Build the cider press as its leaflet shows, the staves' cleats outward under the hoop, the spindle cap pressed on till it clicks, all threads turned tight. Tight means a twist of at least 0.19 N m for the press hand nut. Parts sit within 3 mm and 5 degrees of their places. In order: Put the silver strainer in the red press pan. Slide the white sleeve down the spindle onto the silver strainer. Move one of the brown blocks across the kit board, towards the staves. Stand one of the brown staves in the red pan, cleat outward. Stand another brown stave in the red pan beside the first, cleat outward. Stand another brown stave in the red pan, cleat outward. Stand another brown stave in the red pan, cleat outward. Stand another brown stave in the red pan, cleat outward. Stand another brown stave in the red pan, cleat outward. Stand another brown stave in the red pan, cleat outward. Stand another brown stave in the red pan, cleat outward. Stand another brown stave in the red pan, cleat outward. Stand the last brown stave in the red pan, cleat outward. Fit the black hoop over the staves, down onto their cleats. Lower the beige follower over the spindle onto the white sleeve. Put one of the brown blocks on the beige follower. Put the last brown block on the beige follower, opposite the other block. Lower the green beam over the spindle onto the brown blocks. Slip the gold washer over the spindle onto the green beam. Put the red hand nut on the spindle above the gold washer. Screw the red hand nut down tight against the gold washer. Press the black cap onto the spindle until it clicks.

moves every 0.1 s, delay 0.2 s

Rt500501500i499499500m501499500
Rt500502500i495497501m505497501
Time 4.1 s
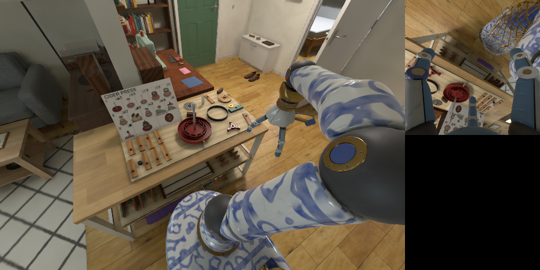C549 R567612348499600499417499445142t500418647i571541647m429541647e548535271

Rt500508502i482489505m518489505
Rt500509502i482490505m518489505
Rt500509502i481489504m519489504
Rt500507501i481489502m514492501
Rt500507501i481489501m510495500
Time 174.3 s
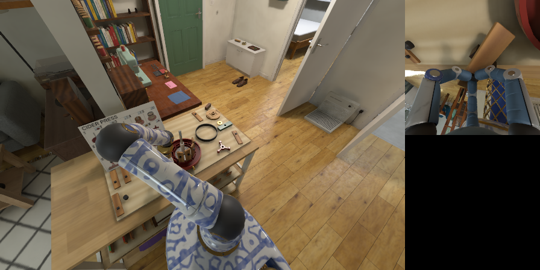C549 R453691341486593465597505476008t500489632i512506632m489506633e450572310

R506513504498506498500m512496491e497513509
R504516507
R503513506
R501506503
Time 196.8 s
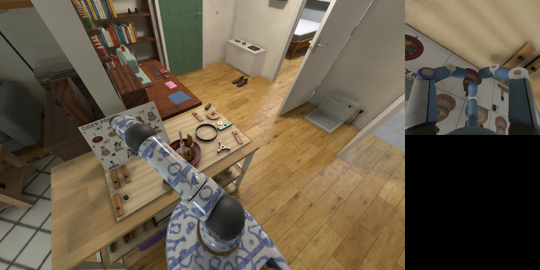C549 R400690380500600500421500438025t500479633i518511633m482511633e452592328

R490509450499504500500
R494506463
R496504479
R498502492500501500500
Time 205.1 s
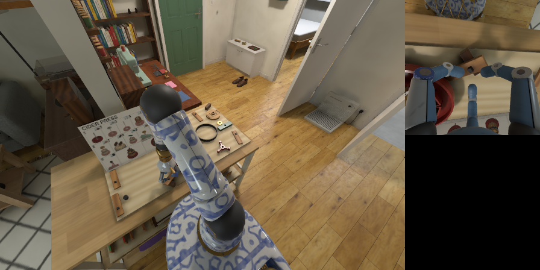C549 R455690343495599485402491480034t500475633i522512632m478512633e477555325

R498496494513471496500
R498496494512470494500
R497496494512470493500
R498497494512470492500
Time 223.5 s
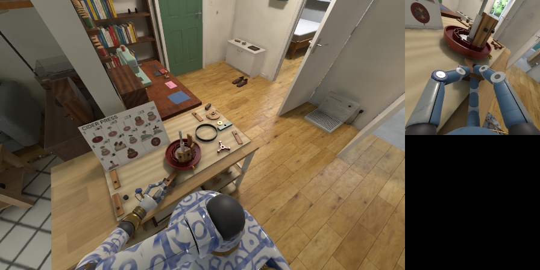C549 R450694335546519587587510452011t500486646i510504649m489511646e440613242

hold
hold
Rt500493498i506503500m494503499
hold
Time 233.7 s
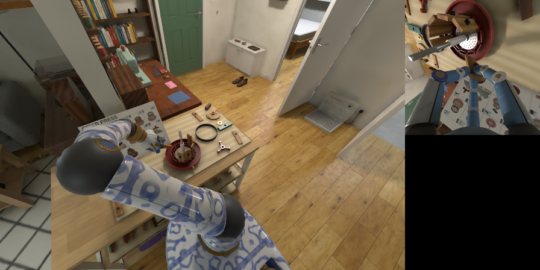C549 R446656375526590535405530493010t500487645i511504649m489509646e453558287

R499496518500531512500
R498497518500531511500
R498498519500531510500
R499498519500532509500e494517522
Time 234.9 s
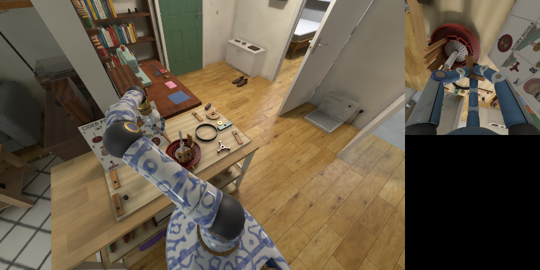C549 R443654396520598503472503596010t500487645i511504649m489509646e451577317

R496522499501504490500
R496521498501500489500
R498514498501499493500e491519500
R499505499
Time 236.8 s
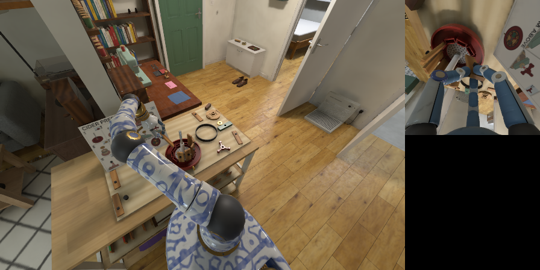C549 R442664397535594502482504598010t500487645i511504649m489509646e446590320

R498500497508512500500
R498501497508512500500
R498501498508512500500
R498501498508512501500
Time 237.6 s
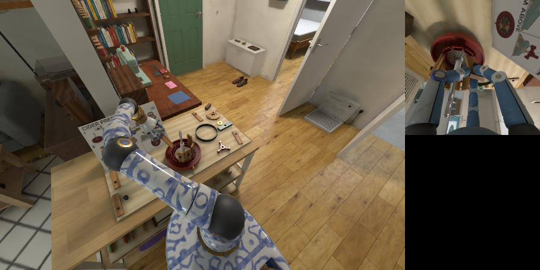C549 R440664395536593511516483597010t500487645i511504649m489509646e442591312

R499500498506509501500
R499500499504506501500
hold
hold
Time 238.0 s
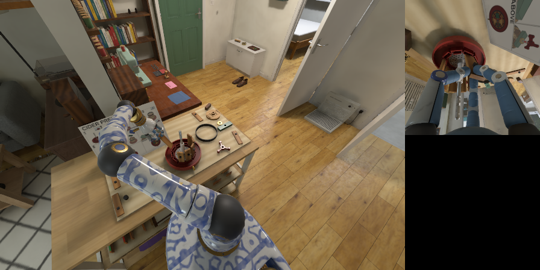C549 R439664394536592515530474592010t500487645i511504649m489509646e441591309

hold
R500500500
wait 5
R504504499502501498500e497505495
R507508498503501497500e494510491
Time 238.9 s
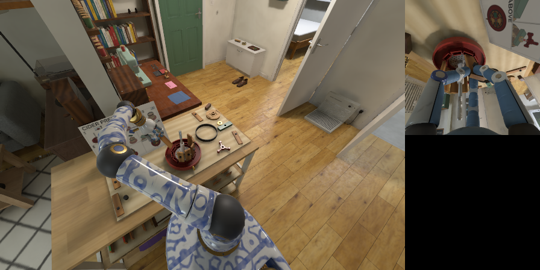C549 R439665395536592515530473591010t500487645i511504649m489509646e441591309

R506509497e495508492
R504508498e498503496
R503506499
R501504500
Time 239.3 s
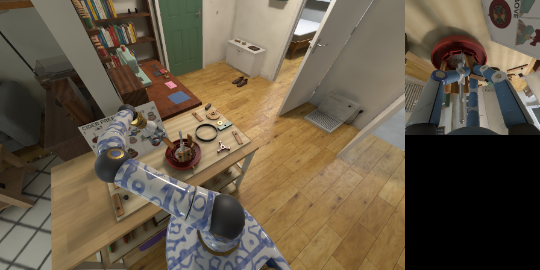C549 R442668394538591517531470590010t500487645i511504649m489509646e439594306

R498503500
R497503500
R496502499
R497501498501500501500
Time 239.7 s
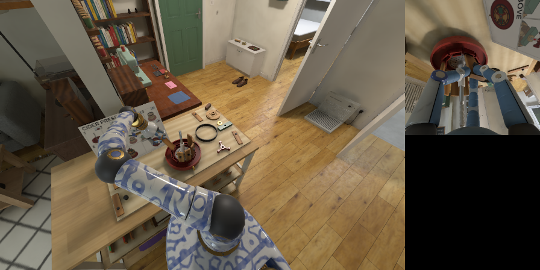C549 R441670394539591517531470590010t500487645i511504649m489509646e439595307

R504498498501501507500
R513495498501502514500
R519494499501502518500
R522495500500501519500
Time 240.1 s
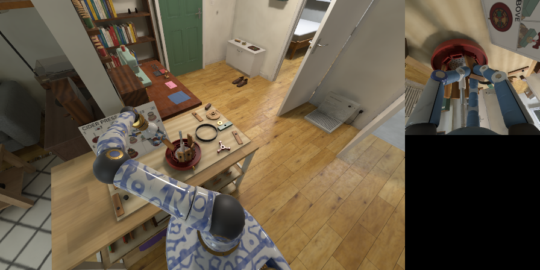C549 R443669393530594518535472590010t500487645i511504649m489509646e440590305

R522497500500501518500
R520498501500501516500
R516500501500500513500
R511501501500500509500
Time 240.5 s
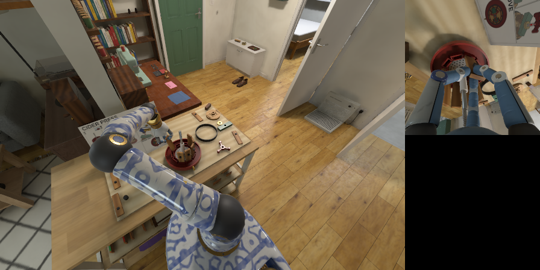C549 R451669393505598518542482589010t500487645i511504649m489509646e447574307

R506501500500500505500
hold
hold
hold
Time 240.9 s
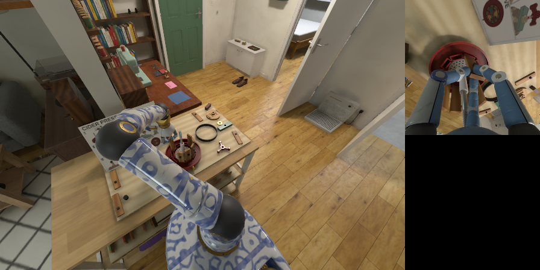C549 R454669393496598518543485589010t500487645i511504649m489509646e451570310

hold
R501502500499500498500e495507499
R502504500498500496500
R502505500498500495500
R501505500498501494500
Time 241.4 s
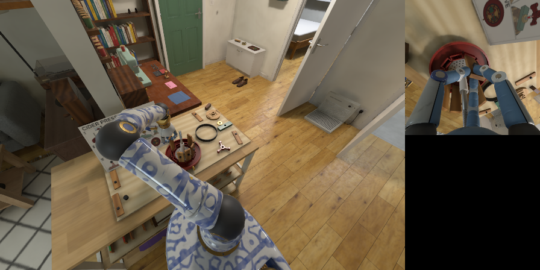C549 R454670393498599517543485589010t500487645i511504649m489509646e450572310

R500506500498501493500
R500506500498500494500
R500506500499499496500
R500504500499500498500
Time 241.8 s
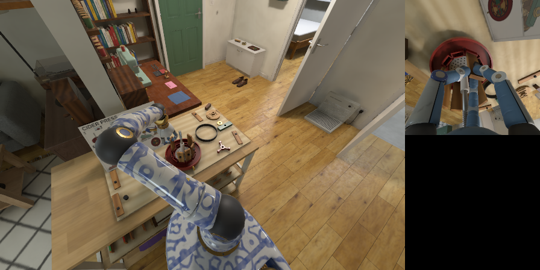C549 R454672393507599514542484589010t500487645i511504648m489509647e447577310

R500502500
R500500500500500500500
R500499500
hold
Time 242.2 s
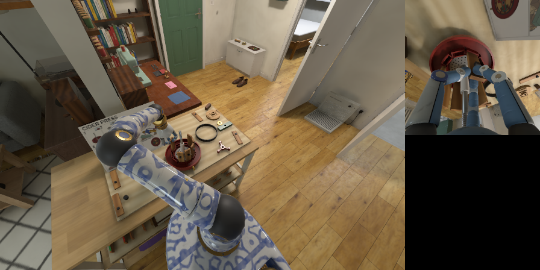C549 R454673393510599513542484589010t500488645i510503648m489510647e446579310

hold
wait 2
R500500500500500501500t500497500i506503500m495503500
Rt500495500m494503500
Rt500494500i506503500m494503499
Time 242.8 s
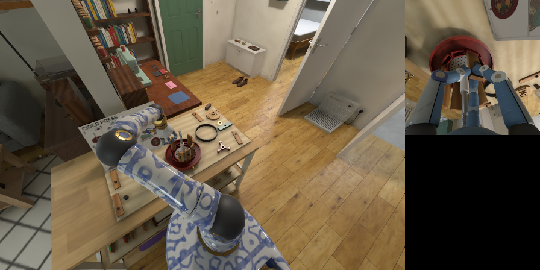C549 R454673393509599513542484589010t500487645i510503648m489510647e446578310

Rt500498501i505504500m497501500
Ri505505499m499499500
Rt500501501i505505499m501498501
Ri505505499m501498500
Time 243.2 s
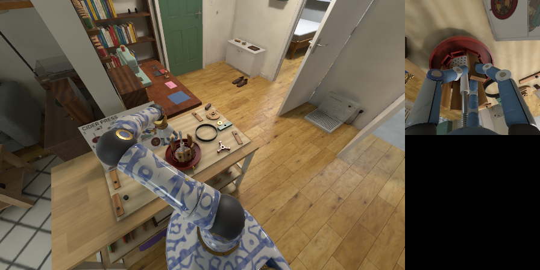C549 R454673393509599513542484589022t500482645i517507648m483512646e447578310

Rt500500501m501498500
hold
Rm500499500
hold
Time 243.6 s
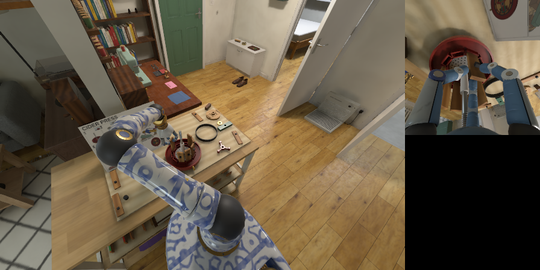C549 R454673393509599513542484589026t500483647i522513647m484510646e447578310

hold
R501490500t500481496i511506493m498501486
R500480499t500483491i506503487
R497480495500498500500t500490486i503502487
R493486490499495499500t500501490i496498493
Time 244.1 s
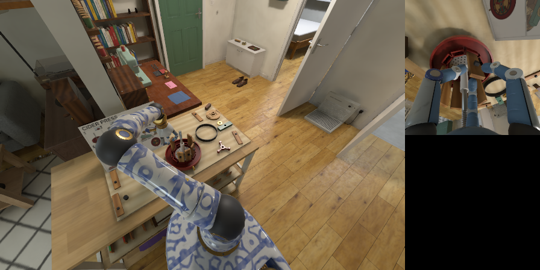C549 R454670393509599513542484589034t500473645i526515643m485509639e447577310

R486498480498489499500t500505495i492496498
R479508470497484499500i495497499
R472514461497479499500t500504499i495497499e494496474
R467517454496476498500t500506499i496498499
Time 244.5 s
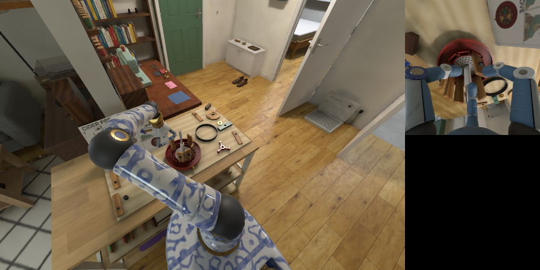C549 R450667387508599512531486594034t500472633i523513633m482511632e447573305

R466519451496475498500t500503499i499499499m501499499
R466519451496474499500t500506498i494496497m507496496
R466518451496474499500t500503500i499499500m500500501e497497476
R466518452496474500500t500503499i495497498m504498498e496501477
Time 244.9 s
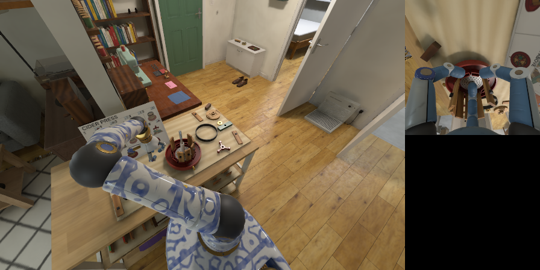C549 R436674368506599510496490599028t500477632i519511632m482510632e445571294

R466519451496474500500t500500501i501501502m497502502
R467519451496474500500
R466519450496474500500
R465519451496474500500e495507482
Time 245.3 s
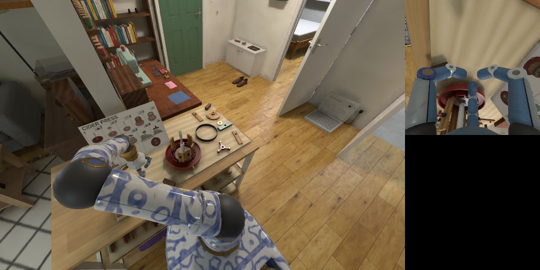C549 R420683345504600506455496589023t500480632i517510632m484510632e444571282

R466518452497474501500e495509482
R466518451497474501500i501500500e495510483
R468517453497476501500e495511486
R470516457497478502500e495511488
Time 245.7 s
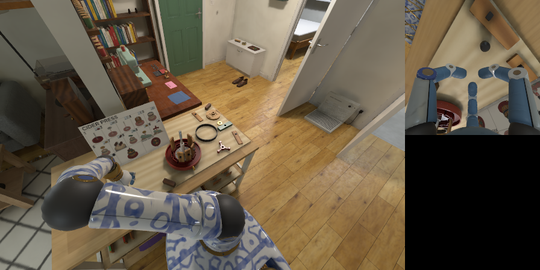C549 R406691324502600503425500566025t500479632i518510633m482510632e442575274

R477513467498482502500
R484508477498488501500
R493504489499494501500
R498501497
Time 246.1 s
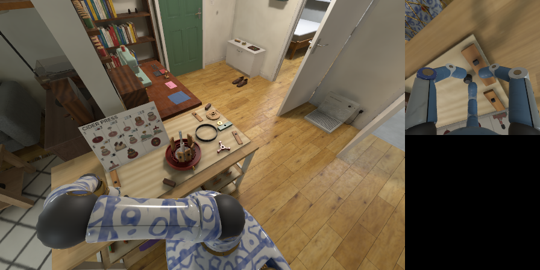C549 R396697310501600501411500545025t500479632i518510633m482510632e440578270

hold
hold
hold
hold
R500500500
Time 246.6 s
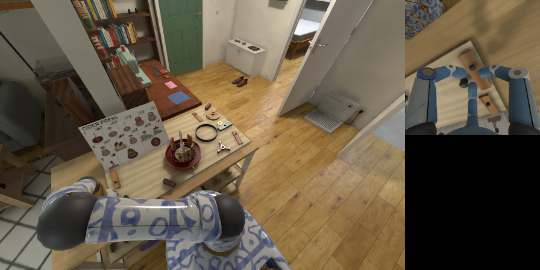C549 R395697309500600500409500542025t500479632i518510633m482510632e440579269

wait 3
R500506501
R500512501
R500516501499501499500
R501517501
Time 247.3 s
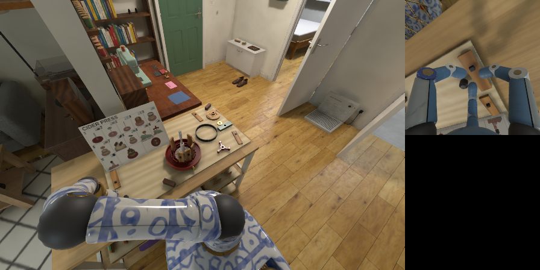C549 R395700309500600500409500542025t500479632i518510633m482510632e439581270

R500515501
R500512500
R500506500
R500502500
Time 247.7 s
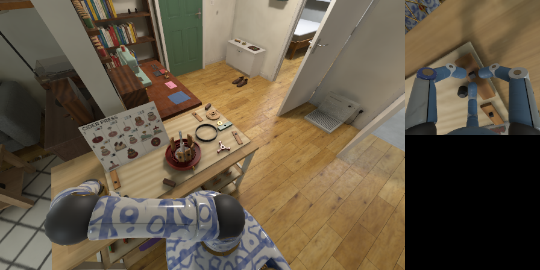C549 R395706309501600499410501543025t500479632i518510633m482510632e437585272

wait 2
Rt500505500i496498500m504498500
hold
Ri496498500
Rt500504500i496498500m504498500
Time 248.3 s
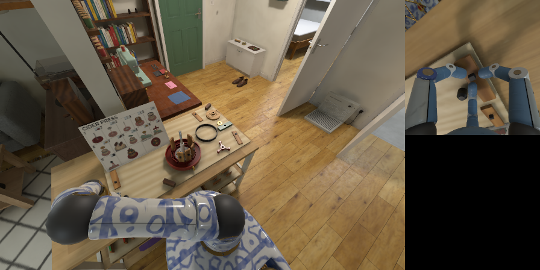C549 R395707309501600500410501543021t500482632i516509632m484509632e437586272

Ri496498501m503498501
Rt500501501i496498501m503498501
Rt500498500i496498500m504497500
Ri499500500m504497500
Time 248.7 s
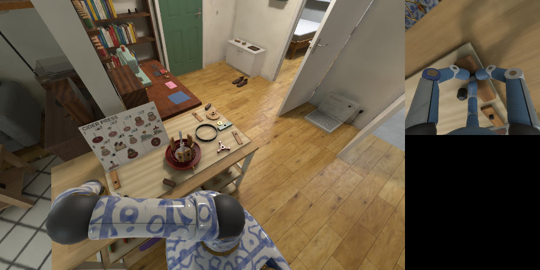C549 R395707309501600499410501543013t500486632i512507632m488507632e437586272

Rt500503498i497499498m502499498
Rt500507497i493497495m506497495
Rt500509495i489494492m509495492
Rm510494492
R500495500
R501484500
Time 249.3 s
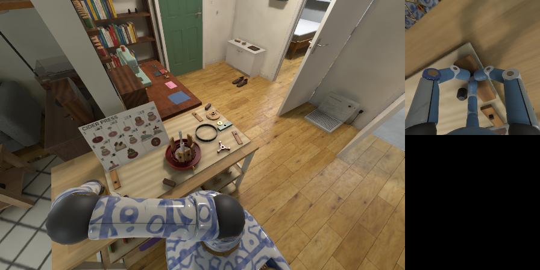C549 R395707309501600500410501543008t500486632i510506632m490506632e437586272

R504477502500502501500
R510477506498505501500
R521479513496510501500e510478509
R535482520493516501500e512475519
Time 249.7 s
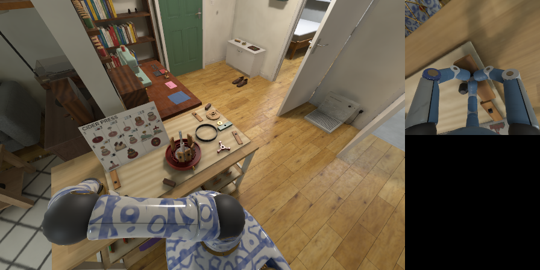C549 R396700309500600499411500545008t500486632i510506632m490506632e440579272

R546483525491521501500e515472529
R552483529490523500500e517473536
R555483531489525500500e518477538
R556483531488525499500e518482538
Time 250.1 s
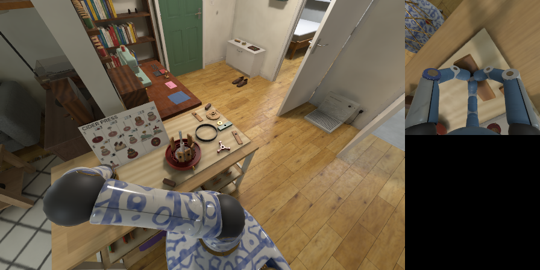C549 R411693318496599489425504565008t500486632i510506632m490506632e446567283

R556488531487525498500e516490540
R557496532487525497500e513499543
R555504531487524496500i490495493e509509544
R549510526488521495500
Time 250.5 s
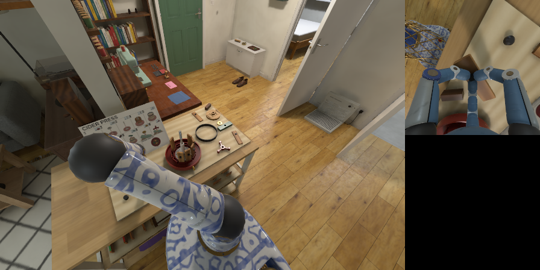C549 R432687328491597477449515584008t500486632i510506632m490506632e452562295

R538515521491515496500
R524517516494509497500
R513517512497505498500
R507518509
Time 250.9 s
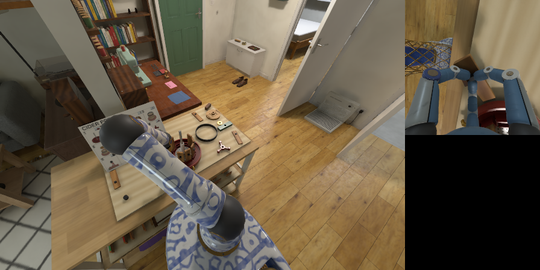C549 R453691340486592464479533592008t500486632i510506632m490506632e455569316

R503514506501500500500
hold
R500501500
hold
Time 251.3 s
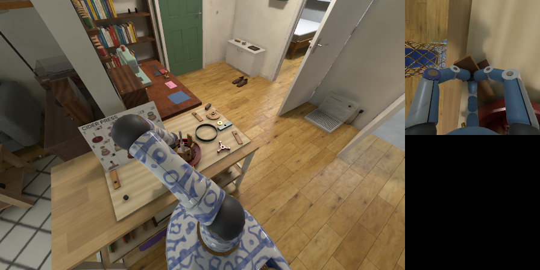C549 R456698343487592463482535592008t500486632i510506632m490506632e454574320

Ri490496494m511494492
Rt500504498i495498497m506497496
Rt500499500i500499500m501500500
Ri501500500m499500500
Rt500498500i502501500m498501500
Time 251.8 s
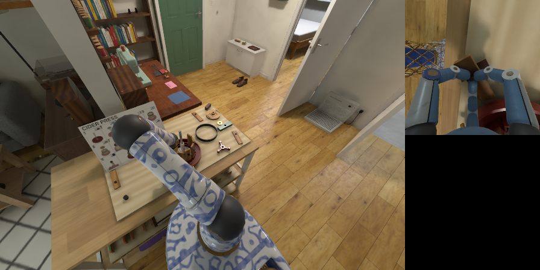C549 R456698343487592463481534592009t500486632i509506632m490506632e454574320

Rt500498500i502501500m498501500
Rt500497500i502502500m497501500
Rt500492500i508505500m492504500
Rt500492500i509505500m491505500
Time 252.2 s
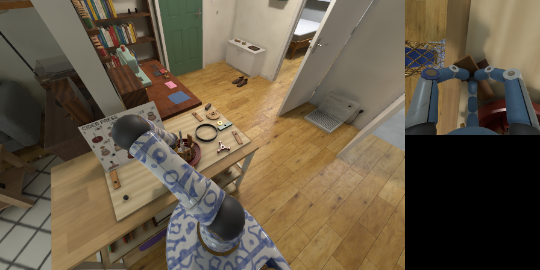C549 R456698343487592463481534592013t500484632i511507632m488507633e454574320

Ri508504500
hold
hold
hold
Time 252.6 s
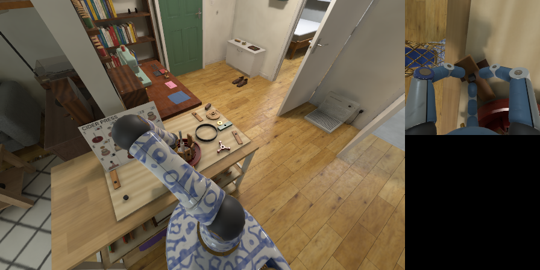C549 R456698343487592463481534592032t500476632i520512632m479512633e454574320

hold
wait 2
R500499500
R501495502
R502487505
